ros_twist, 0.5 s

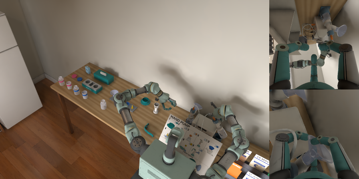R 736 -48 188, 47 31 -83, 67 -74 10, 24, tips 0 -23 132, -3 0 131, -29 17 136. L 532 237 265, 24 -72 -66, 87 46 -19, 31, tips 0 24 133, 20 -12 133, -20 -12 133. Base. Camera -574 -204 1468, 60 45 -67, 61 -79 1

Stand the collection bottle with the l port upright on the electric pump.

right_twist: {linear: {x: 0.042, y: -0.137, z: 0.033}, angular: {x: 0.66, y: -0.19, z: -0.92}}
right_gripper: {position: 0.009}
right_thumb: {thumb_x: 0.000, thumb_y: 0.000, thumb_z: 0.000}
right_index: {index_x: 0.000, index_y: 0.000, index_z: 0.000}
right_middle: {middle_x: 0.000, middle_y: 0.000, middle_z: 0.000}
left_twist: {linear: {x: 0.000, y: -0.001, z: 0.000}, angular: {x: 0.00, y: 0.00, z: 0.00}}
left_gripper: {position: 0.032}
left_thumb: {thumb_x: 0.000, thumb_y: 0.000, thumb_z: 0.000}
left_index: {index_x: 0.000, index_y: 0.000, index_z: 0.000}
left_middle: {middle_x: 0.000, middle_y: 0.000, middle_z: 0.000}
cmd_vel: {linear: {x: 0.000, y: 0.000}, angular: {z: 0.000}}
